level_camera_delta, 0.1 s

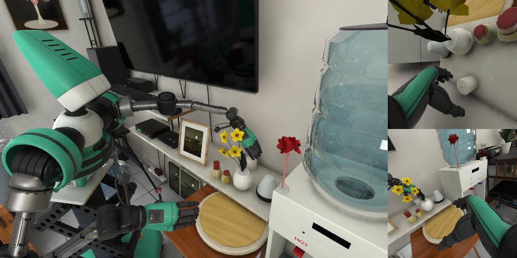R -88 499 463, 27 62 74, 96 -13 -25, 96, tips 15 -12 123, 21 106 124, 4 106 125, -13 107 122, -28 104 102. L 243 575 867, 39 83 41, -24 -33 91, 86, tips 15 3 125, 21 -97 126, 4 -97 125, -12 -98 122, -27 -94 107. Camera 689, -3 45 89, 100 8 0

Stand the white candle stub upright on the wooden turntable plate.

R500500500500500500500t500500500r500500500 L506525501496495496501t500500500i500500500m500500500r500500500l499497498
